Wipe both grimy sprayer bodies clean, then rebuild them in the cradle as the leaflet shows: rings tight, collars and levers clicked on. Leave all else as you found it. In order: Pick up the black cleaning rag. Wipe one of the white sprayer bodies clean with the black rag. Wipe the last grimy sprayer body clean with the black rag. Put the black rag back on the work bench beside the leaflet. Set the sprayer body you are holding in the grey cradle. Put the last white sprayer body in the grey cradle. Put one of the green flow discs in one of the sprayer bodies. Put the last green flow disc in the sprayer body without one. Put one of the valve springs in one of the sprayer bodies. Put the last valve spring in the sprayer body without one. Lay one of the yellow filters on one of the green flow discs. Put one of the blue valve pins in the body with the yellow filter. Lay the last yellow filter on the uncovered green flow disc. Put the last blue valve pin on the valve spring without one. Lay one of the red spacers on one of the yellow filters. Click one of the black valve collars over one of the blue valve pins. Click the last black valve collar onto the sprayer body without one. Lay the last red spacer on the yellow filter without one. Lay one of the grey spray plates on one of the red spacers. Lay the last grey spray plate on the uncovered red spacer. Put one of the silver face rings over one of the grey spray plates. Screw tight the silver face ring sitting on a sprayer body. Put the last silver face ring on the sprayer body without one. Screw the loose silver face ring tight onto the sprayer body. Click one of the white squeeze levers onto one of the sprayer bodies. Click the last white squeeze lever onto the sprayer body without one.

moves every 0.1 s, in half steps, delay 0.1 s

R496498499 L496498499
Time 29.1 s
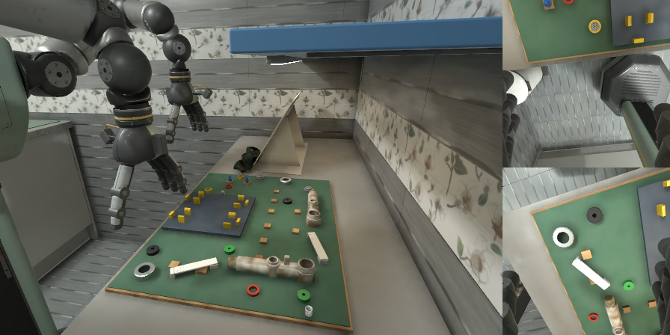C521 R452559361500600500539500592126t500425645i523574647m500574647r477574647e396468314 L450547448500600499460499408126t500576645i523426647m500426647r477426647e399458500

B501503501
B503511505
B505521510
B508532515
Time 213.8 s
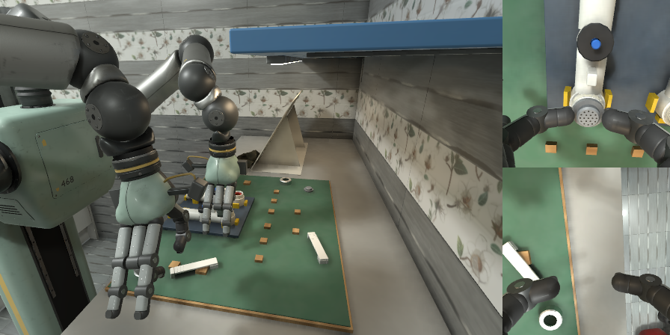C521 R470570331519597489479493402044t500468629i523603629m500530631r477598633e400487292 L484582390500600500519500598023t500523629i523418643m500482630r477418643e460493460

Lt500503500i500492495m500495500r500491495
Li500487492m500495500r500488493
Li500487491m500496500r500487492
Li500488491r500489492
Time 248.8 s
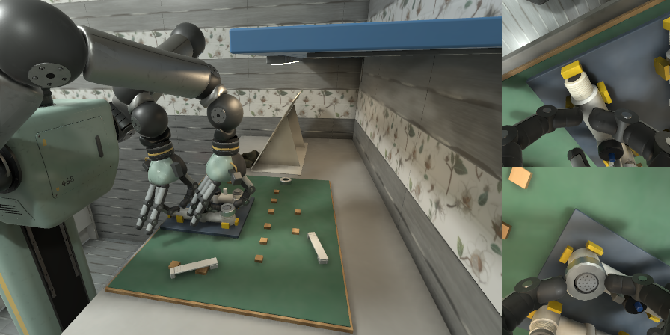C521 R485582391496600499409496459032t500474629i523584642m500523630r477582644e437492338 L455584397518598500564488576004t500512629i523398630m500490630r477399630e454484463

Ri500496502r500498501
Rt500505498i500497501m500494498r500498501
R498500499500494500500t500502499i500501499m500498499r500501500 Lt500501501
R498500499501482498500t500499500i500503498m500501500 Lm500496505
R498500499501450498500r500501499
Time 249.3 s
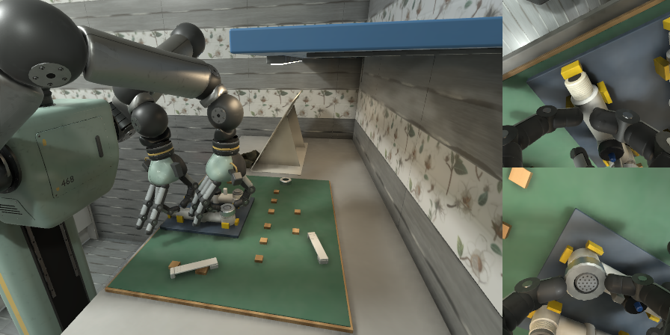C521 R485582391496600499410496456032t500474629i523582643m500523630r477582644e437492338 L455584396518598500564488576005t500512629i523398630m500490630r477399630e454484463

R498500499501420498500t500498500m500501500
R498498499501408498500i500501500m500502500
R497498501501406498500 Lt500500501
R498500499501404498500t500499500e483476515 Lm500495504
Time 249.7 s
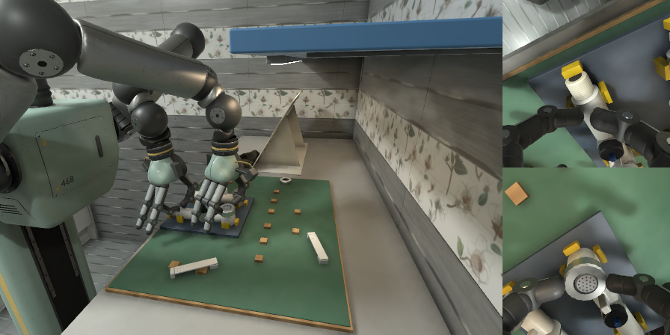C521 R485582390498600498450497413035t500472629i523584642m500525630r477582643e434488340 L455584396518598500564488576004t500512629i523398630m500490631r477399630e454484463

R500498500501402498500
R500498500500406500500
R500498500498404499500i500504497r500505497
R499498502498404499500t500501500i500511493r500512493
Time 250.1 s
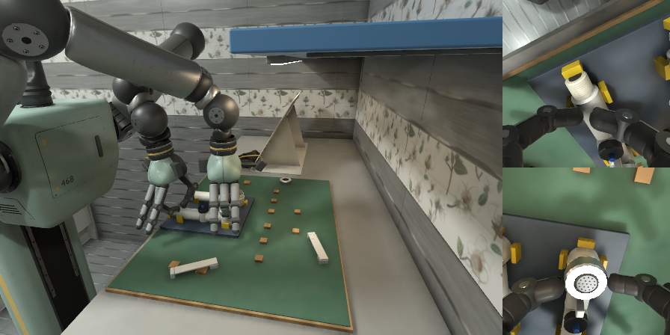C521 R485582390500600498513498401037t500471629i523584642m500526630r477582643e431484342 L455584396518598500564488576004t500512629i523398630m500490631r477399630e454484463

R499498502498410499500
R500500500500446500500i500509494r500510493 Lt500500501
R498500499500480500500i500507494r500508494 Lt500499500
hold
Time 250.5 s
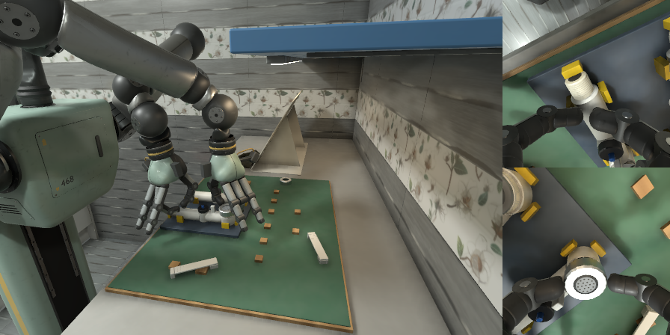C521 R486582391502600497567497426036t500472629i523596635m500526630r477594636e427480346 L455584396518598500564488576004t500512629i523398630m500490631r477399630e454484463

Rr500504497
hold
Ri500504497m500499500r500504497
R500498500500504500500 Lt500501500
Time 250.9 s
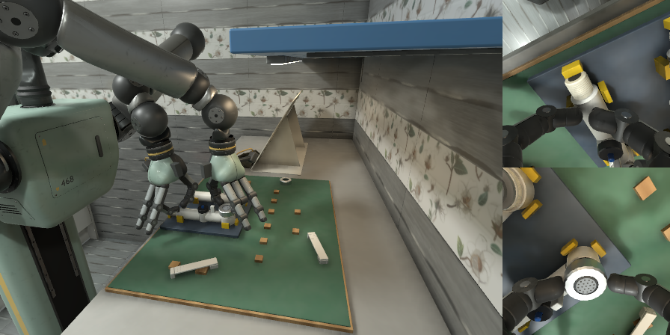C521 R486582391502600497568497426036t500472629i523600631m500526630r477599632e427480346 L455584396518598500564488576004t500511629i523398630m500489631r477399630e454484463

R500498500500510500500t500502499i500501500m500497499r500501499
R498500499500518500500t500504498i500496503m500494498r500497503
R498500499500532500500t500506498i500493506m500493497r500494505
R498500499500562500500t500503499i500494505m500497499r500494505 Lm500497503
